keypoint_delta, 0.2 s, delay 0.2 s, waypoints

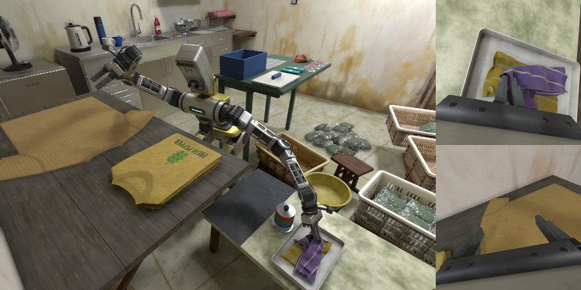R -544 322 978, -75 46 -48, -54 -1 84, 110. L 443 951 626, 25 85 -46, -70 -17 -69, 7. Base. Camera 1003, -1 56 83, 100 2 0

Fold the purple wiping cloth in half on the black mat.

R500501500 L481447472503502503496500497 B500500500
